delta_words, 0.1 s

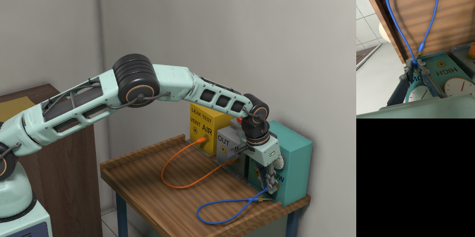R 257 929 1317, 25 95 18, -57 0 82, 14. Base. Camera 999, 0 48 88, 100 0 0

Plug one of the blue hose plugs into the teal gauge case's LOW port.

R left 2 near 1 tipright 1 close 14 B500500500
